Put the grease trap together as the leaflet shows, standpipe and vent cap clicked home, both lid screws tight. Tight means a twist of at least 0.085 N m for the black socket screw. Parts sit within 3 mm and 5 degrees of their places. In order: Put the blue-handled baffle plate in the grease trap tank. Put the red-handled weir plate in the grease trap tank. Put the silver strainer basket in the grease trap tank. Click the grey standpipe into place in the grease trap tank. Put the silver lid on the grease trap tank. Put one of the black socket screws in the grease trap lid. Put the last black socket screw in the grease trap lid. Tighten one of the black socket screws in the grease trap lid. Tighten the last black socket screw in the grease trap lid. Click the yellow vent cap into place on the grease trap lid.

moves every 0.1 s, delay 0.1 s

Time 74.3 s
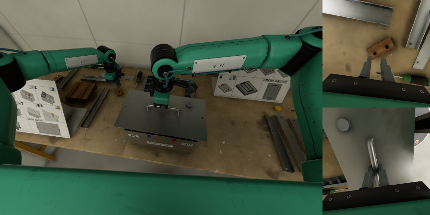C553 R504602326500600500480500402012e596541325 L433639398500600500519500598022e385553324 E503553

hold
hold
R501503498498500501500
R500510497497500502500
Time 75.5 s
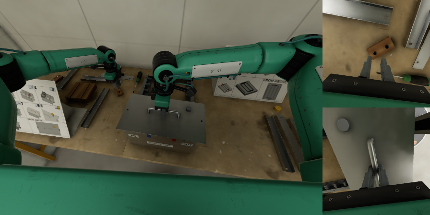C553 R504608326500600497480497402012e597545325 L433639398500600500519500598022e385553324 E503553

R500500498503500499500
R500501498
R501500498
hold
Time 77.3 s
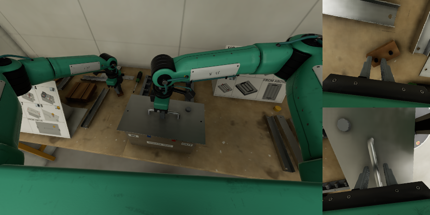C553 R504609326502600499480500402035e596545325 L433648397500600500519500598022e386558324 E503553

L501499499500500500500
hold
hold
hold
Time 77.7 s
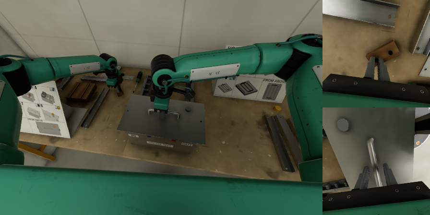C553 R504609326502600499480500402035e596545325 L433649397500600500519500598008e386558324 E503553

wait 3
L502498498
hold
hold
L500499499
R501497498 L500497499
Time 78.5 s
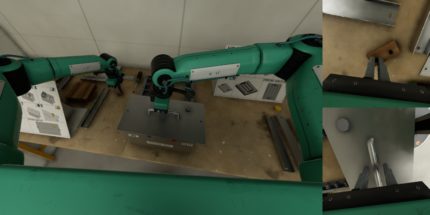C553 R504609326502600499480500402035e596545325 L433648397500600500519500598008e386558324 E503553

R501489498 L501486499
R502479499500499500503 L503472497
R509469504500493500500 L512460490
R519465510500484500493 L524453482
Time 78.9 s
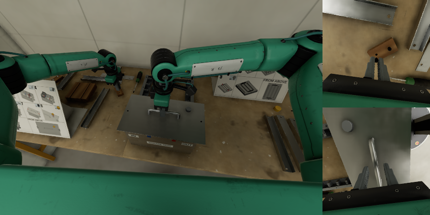C553 R505603326502600499482500402038e596543325 L434641396500600500519500598008e384555323 E503553

R533476518500473500500 L536454475500501501500e502476501
R544492525500464500500 L544460470e506477503
R550502529500460500500 L547464468499501500500e510480505
R550505530500458500496 L547465467e511482505
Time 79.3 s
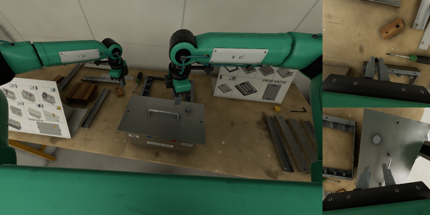C553 R520596335501600500525500403030e608540320 L449624385500600501520499598008e384546323 E503553

R548506529500458500500 L546465467499501500500e515482507
R548507529500458500500 L547466466
R549509529500458499500 L549471464
R549509529500458499500 L551475464500501500500
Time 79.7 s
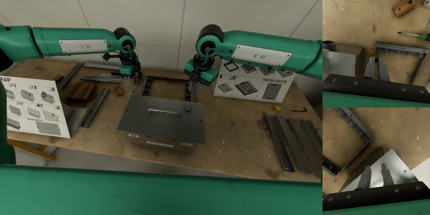C553 R541599348500600500577500436026e624545310 L469608371500600501521500598008e389537325 E503553

R548509529500458499500 L551481464
R547509528500459500497 L552484463499501499500e534487513
R541507525500463500507 L552486462499501499500
R534506520501469499500 L552486462
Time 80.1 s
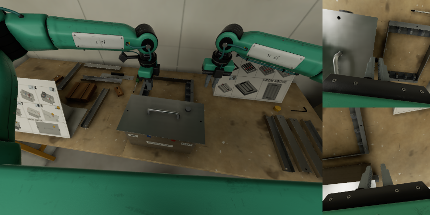C553 R562603360499600500600501492023e633549302 L491601355500600500522500598008e401531330 E503553

R524504514501478499500 L552487462500501500500
R515502509500486500500 L552487462
R507500504500493500500 L551487462500501499500
L550490462e550491504
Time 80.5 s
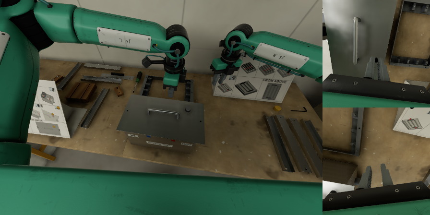C553 R572605366499600500598501522023e636550299 L517595337499600500523500597008e426525335 E503553

L549501464499501499500e552497503
L545513466
L538521472500501500500
L529524478
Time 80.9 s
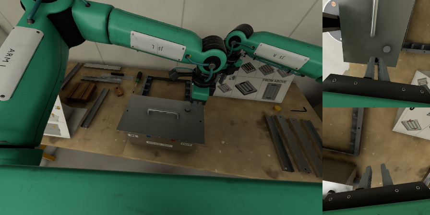C553 R572605366499600500598501522023e636550299 L534598324499600500524500597008e442524336 E503553

L518521485
L509516491
L502508496
hold
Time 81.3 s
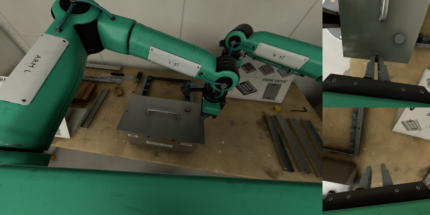C553 R571605366499600500598501522023e636550299 L542607319499600500525500597008e454529336 E503553

L499499499
hold
hold
hold
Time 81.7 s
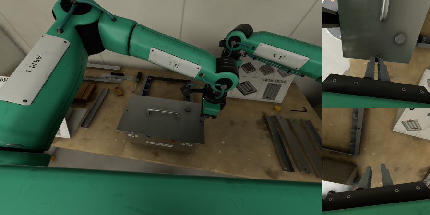C553 R572605366499600500598501522023e636550299 L542607319500600500525500597008e454529336 E503553

R498499499 L497499499
R497499499 L496499499
hold
hold
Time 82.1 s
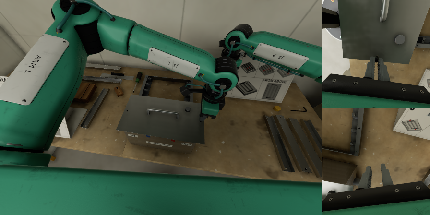C553 R571605366499600500598501522023e636550299 L541607319500600500525500597008e454529336 E503553

hold
L499500499
L500502500
L501504500
L501504500
